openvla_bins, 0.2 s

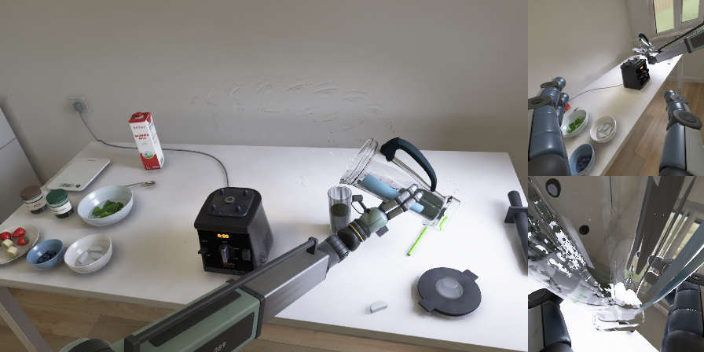R 379 44 1097, 79 -61 3, 0 -5 -100, 84, tips 0 -52 145, 12 51 146, -12 47 146. L -669 138 895, 87 -31 38, 47 73 -49, 126, tips 0 75 145, 12 -74 147, -12 -74 147. Camera 881, -12 -81 -57

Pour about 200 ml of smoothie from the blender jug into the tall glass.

128 128 128 128 128 128 141 128 128 128 128 128 128 128 128 128 128 128 128 128 128 128 255 128 128 128 128 128 128 128 128 128
